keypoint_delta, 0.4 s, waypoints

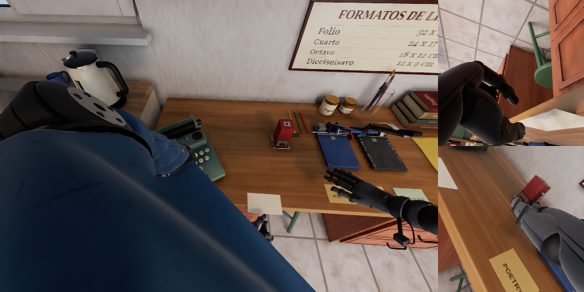R 443 621 229, -10 98 17, -50 -19 85, 28, tips 58 103 74, 33 142 97, 6 153 102, -22 144 97. L 163 676 171, 64 0 77, -39 -86 33, 15, tips 17 -25 123, 25 -68 125, 6 -44 75, -13 -40 67. Camera 1476, 0 80 60, 100 0 0

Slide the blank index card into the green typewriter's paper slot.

R500500500498499504502501496t500500500m500500500r500500500 L500501506498497501501504498t500500500i499500500m500501500r500500500
